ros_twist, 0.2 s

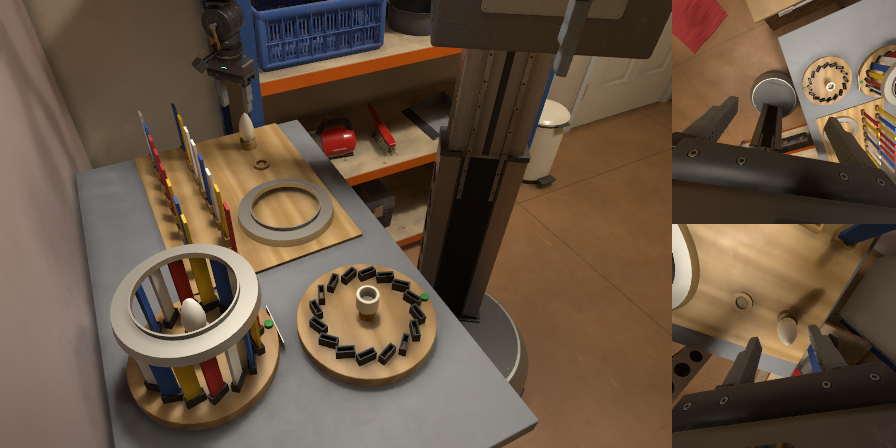R -94 -621 150, 0 0 -100, -33 -94 0, 60. L 457 -1 546, 0 0 -100, 0 -100 0, 110. Base. Camera 954 -221 759, -72 -10 -68, -14 99 0

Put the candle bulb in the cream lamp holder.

right_twist: {linear: {x: -0.074, y: 0.022, z: -0.041}, angular: {x: 0.01, y: -0.03, z: 0.10}}
right_gripper: {position: 0.060}
left_twist: {linear: {x: 0.000, y: 0.000, z: 0.000}, angular: {x: 0.00, y: 0.00, z: 0.00}}
left_gripper: {position: 0.110}
cmd_vel: {linear: {x: 0.000, y: 0.000}, angular: {z: 0.00}}
